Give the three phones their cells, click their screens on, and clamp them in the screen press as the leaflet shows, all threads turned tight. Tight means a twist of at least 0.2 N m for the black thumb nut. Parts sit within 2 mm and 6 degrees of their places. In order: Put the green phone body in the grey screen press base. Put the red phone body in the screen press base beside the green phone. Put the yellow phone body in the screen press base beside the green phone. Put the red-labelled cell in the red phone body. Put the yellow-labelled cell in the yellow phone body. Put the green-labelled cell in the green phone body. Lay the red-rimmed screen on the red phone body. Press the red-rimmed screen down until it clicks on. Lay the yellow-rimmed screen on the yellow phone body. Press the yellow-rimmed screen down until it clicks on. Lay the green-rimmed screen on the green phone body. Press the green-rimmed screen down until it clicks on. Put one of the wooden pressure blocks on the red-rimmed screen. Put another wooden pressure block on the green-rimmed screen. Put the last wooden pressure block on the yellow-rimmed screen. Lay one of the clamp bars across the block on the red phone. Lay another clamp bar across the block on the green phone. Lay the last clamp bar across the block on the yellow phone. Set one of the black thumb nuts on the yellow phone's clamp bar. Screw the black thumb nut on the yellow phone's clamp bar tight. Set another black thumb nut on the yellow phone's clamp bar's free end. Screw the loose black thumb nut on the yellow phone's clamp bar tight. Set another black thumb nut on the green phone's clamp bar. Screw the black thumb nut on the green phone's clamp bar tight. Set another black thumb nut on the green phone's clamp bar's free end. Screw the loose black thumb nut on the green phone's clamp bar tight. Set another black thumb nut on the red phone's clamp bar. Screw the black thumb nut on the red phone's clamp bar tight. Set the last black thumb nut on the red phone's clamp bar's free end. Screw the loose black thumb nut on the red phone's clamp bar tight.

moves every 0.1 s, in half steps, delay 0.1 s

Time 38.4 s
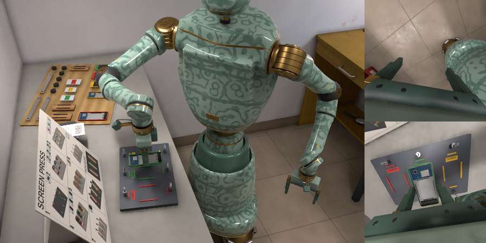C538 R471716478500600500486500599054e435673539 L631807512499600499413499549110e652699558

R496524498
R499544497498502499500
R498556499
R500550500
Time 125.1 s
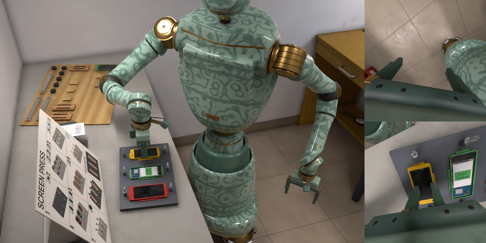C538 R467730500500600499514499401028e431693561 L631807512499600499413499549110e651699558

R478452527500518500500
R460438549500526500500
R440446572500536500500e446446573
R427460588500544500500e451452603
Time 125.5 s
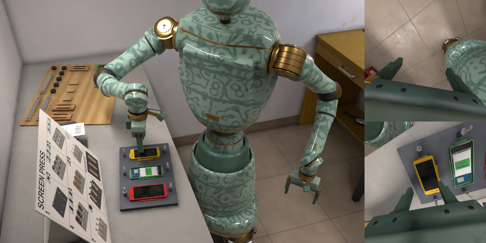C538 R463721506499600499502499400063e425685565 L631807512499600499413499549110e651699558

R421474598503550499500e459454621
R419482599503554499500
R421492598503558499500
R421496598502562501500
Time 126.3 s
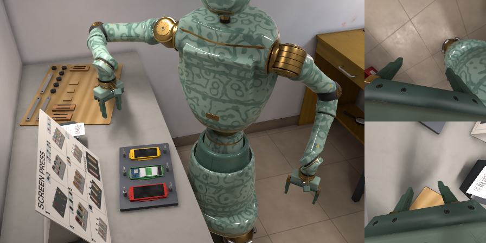C538 R431715546499600500428499431063e417658617 L631807512499600499413499549110e651699558

R441498604502568501500
R447498606502570501500
R455498608500570500500e563416552
R459498610500570500500
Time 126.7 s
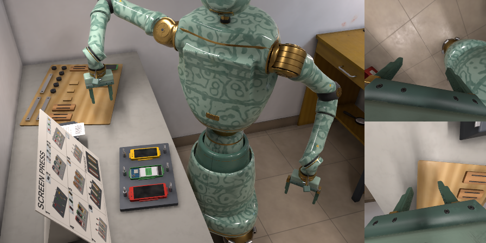C538 R418715568499600500403499474063e427632634 L631807512499600499413499549110e651699558

R463498614500570500500
R467498614500570500500
R474500614500570500500
R480500617502568501500e554472527
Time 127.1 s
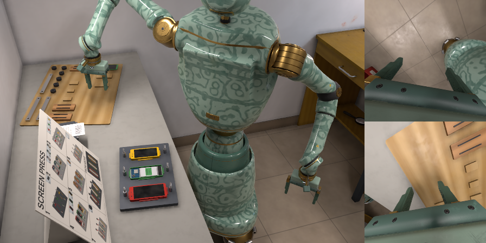C538 R409715592500600500403500525063e441618643 L631807512499600499413499549110e651699558

R485498619503566499500e552478526
R491498621501564498500e549482522
R495500622500564500500e544486519
R497502622502562501500e540492519
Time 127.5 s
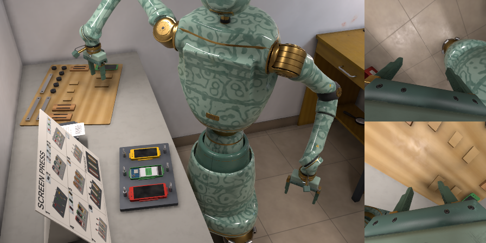C538 R406715617500600500427500569063e452613648 L631807512499600499413499549110e651699558

R497506622502558501500
R497510623500554500500
R497518623500550500500
R497528619502546501500
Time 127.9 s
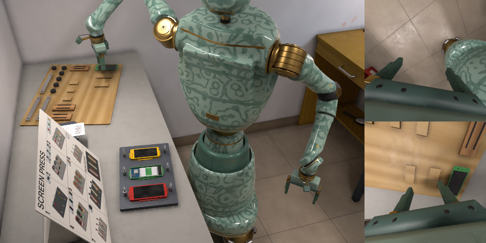C538 R405716647500600499468501595063e460615654 L631807512499600499413499549110e651699558

R496542603503540499500
R497554580503532499500
R499552547502520501500
R499538518502510501500
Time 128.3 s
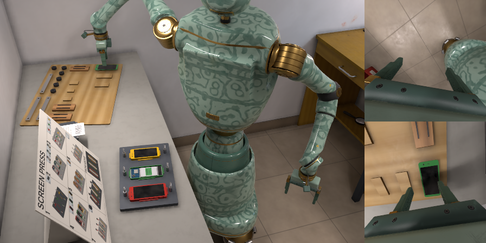C538 R405725666500600500493500600063e459622657 L631807512499600499413499549110e651699558

R499520502
hold
hold
hold
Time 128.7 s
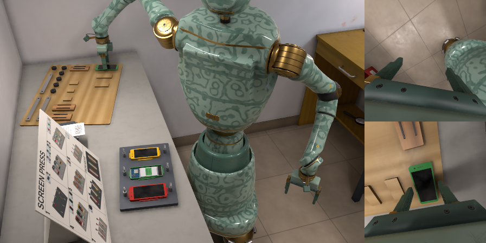C538 R405730668500600500498500600063e457626657 L631807512499600499413500549110e651699558

hold
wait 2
R502506501
R502512501
R502514501
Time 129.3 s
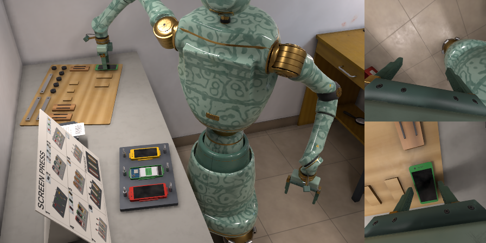C538 R405730668500600500497500600063e457626657 L631807512499600499413499549110e651699558

R502510501
R502506501
hold
hold
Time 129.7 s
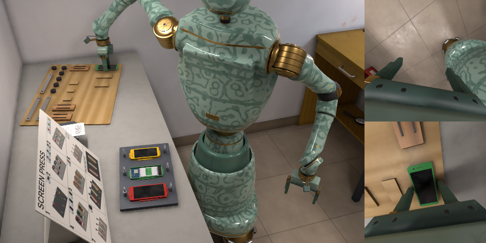C538 R405733668500600500497500600063e456627657 L631807512499600499413499549110e651699558

R500498500499500502489
hold
hold
hold
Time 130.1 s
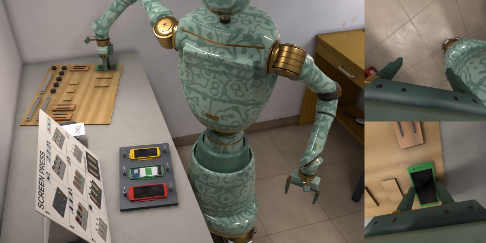C538 R405733668499600500497500600054e457627658 L631807512499600499413500549110e651699558

hold
R500494500500500500497
R500486500
R501482498
R501484498
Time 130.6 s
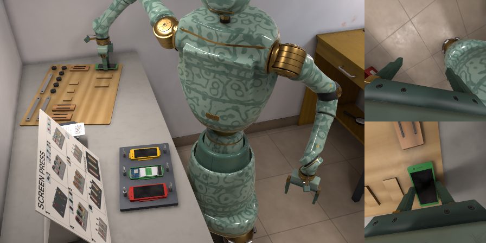C538 R405731668499600500497500600054e457627658 L631807512499600499413500549110e651699558

R500490500
hold
hold
hold
Re510510508
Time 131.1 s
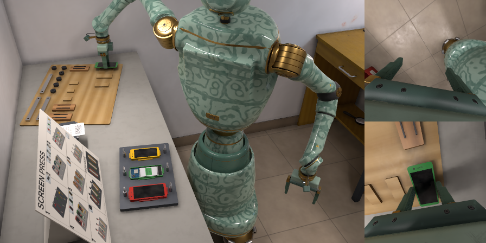C538 R405729668499600500497500600054e458625658 L631807512499600499413500549110e651699558

Re523526520
Re531538526
Re534544525
Re535548524
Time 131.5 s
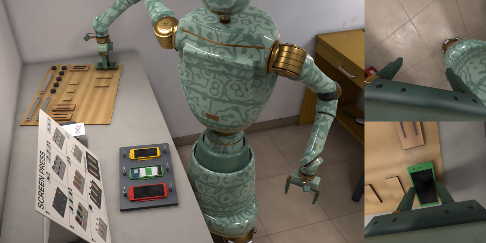C538 R405729668499600500497500600054e462630661 L631807512499600499413500549110e651699558

Re533554523
R500498500e531554519
R499486497e524530511
R500472488
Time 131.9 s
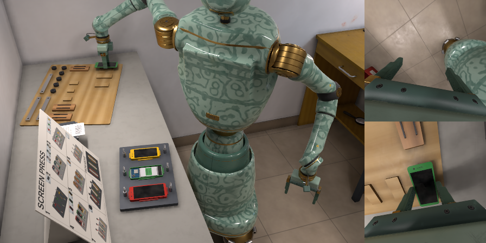C538 R405729668499600500498500600054e471641666 L631807512499600499413500549110e651699558

R501454464
R502444433
R505450403501498498500e492452489
R505464382
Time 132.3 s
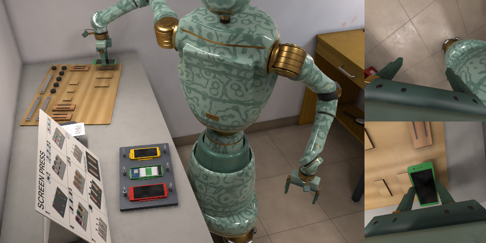C538 R405721661499600500498500600054e471635665 L631807512499600499413500549110e651699558

R504476372498498499500
R505484370e458474477
R505492370498498499500e449484477
R506496369e438490471
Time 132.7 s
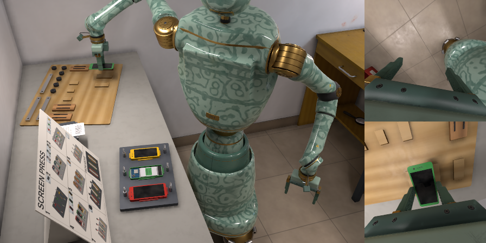C538 R406714635499600501496499600054e465627661 L631807512499600499413500549110e651699558

R506498369498498499500e431496467
R508500368498498499500e427504463
R512500370500496500500e424512459
R515500372e423522453
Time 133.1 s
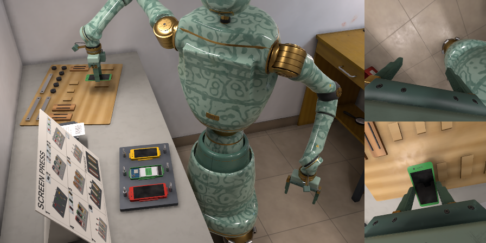C538 R408714603500600500495500600054e447626652 L631807512499600499413500549110e651699558

R522500373498498499500
R526500373498498499500
R532500374
R537500377497496501500
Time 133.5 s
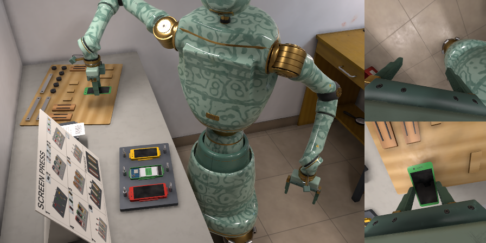C538 R413714576500600501493499600054e430634638 L631807512499600499413500549110e651699558

R544500378
R547500380500498500500
R551500382500498500500
R557500383e461594383
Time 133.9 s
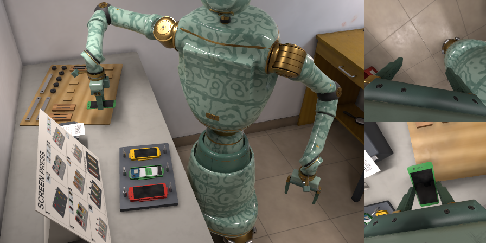C538 R422714550500600501490499600054e417654619 L631807512499600499413500549110e651699558

R562500386497498501500e473572374
R567498386
R571500391500498500500
R575500395500496500500
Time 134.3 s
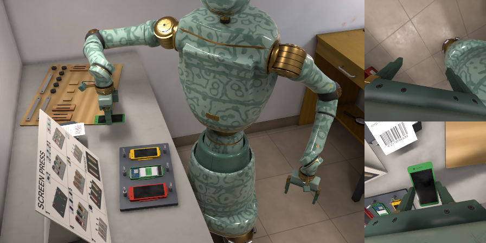C538 R436714526500600500489500599054e414668591 L631807512499600499413500549110e651699558

R577502396
R578502394498498499500
R578506394498498499500e541520379
R577512396e553522386
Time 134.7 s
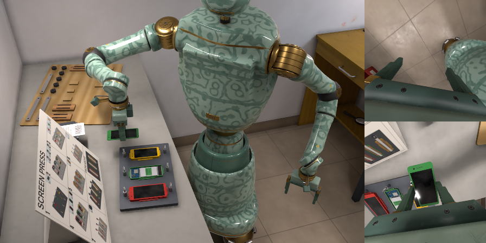C538 R450714506500600501487499599054e417670570 L631807512499600499413500549110e651699558

R575522400e562522395
R571528402498498499500e567524407
R557542424
R538554450
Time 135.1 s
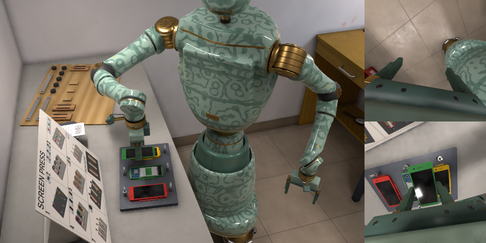C538 R466718485500600501486499599054e430675546 L631807512499600499413500549110e651699558

R517552477
R504542493
R499524502
hold
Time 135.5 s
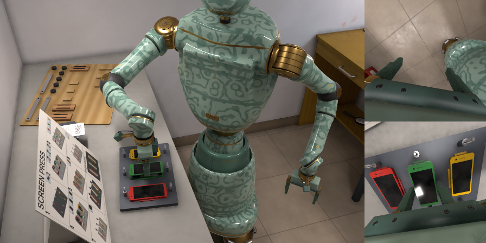C538 R471728478500600501486499599054e438681541 L631807512499600499413499549110e651699558

hold
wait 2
R500500500
hold
hold
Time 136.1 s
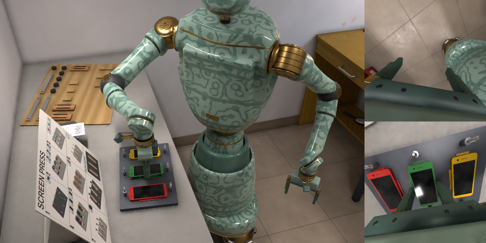C538 R471730478500600500486500599054e438682542 L631807512499600499413499549110e651699558

hold
R500502500497500501500
R498504499497502501500
R498506499
R500506500
hold
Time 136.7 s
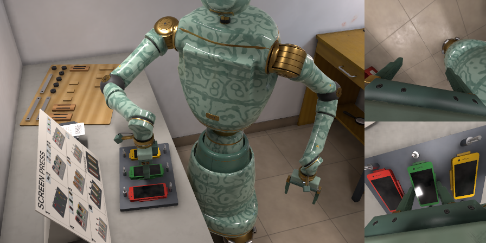C538 R471730478500600499487501599054e438683542 L631807512499600499413499549110e651699558

hold
hold
R502504501500500500507
hold
R500502500
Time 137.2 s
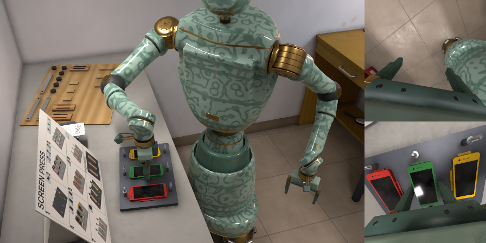C538 R471731478499600499487501599061e438683542 L631807512499600499413499549110e651699558

hold
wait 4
R500490500
R500482500
R500484500
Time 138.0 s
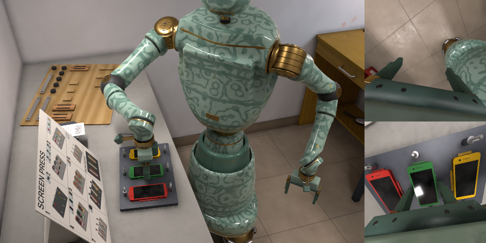C538 R471730477499600499487501599061e437682542 L631807512499600499413499549110e651699558

hold
R498498499
R498498499500500500467
hold
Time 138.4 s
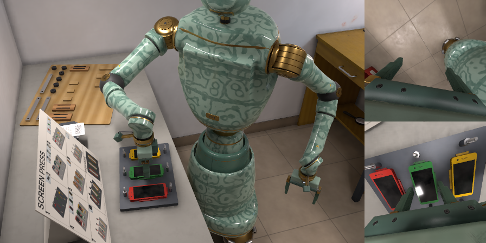C538 R471728477500600499487501599061e437681542 L631807512499600499413499549110e651699558

hold
hold
hold
R501506503
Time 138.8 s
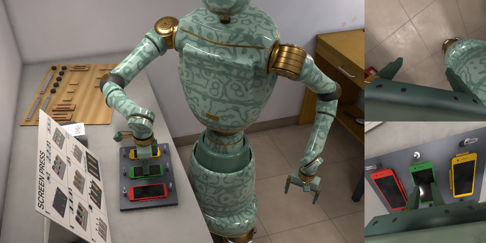C538 R471728477500600499487501599028e437681542 L631807512499600499413499549110e651699558

R501510503
R500516500
R500518500
R500522500e509520505
